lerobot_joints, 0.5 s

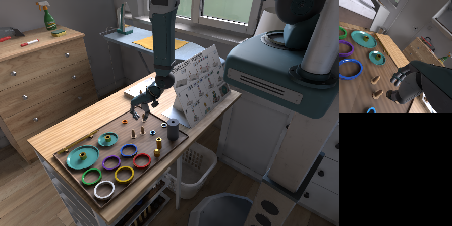R joints -24 74 106 -37 0, 496 215 916, 0 0 -100, 91 42 0, 22, tips 15 28 124, 24 65 126, 7 65 125. Torso joints 937. Base. Camera -139 668 1534, 56 -56 -61, -71 -71 0
{"j1.pos": -24.5, "j2.pos": 73.8, "j3.pos": 106.5, "j4.pos": -37.4, "j5.pos": -0.1, "grip.pos": 22, "thumb_x.pos": 15.5, "thumb_y.pos": 28.5, "thumb_z.pos": 124.3, "index_x.pos": 23.7, "index_y.pos": 64.9, "index_z.pos": 125.6, "middle_x.pos": 6.8, "middle_y.pos": 65.1, "middle_z.pos": 125.1, "t1.pos": 936.5, "forward.pos": 0.0, "left.pos": 0.0, "turn_left.pos": 0.0}

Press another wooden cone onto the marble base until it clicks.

{"j1.pos": -25.3, "j2.pos": 76.9, "j3.pos": 105.0, "j4.pos": -38.8, "j5.pos": 0.0, "grip.pos": 22, "thumb_x.pos": 15.8, "thumb_y.pos": 29.3, "thumb_z.pos": 123.7, "index_x.pos": 24.4, "index_y.pos": 65.5, "index_z.pos": 125.7, "middle_x.pos": 6.8, "middle_y.pos": 65.0, "middle_z.pos": 125.1, "t1.pos": 936.6, "forward.pos": 0.0, "left.pos": 0.0, "turn_left.pos": 0.0}
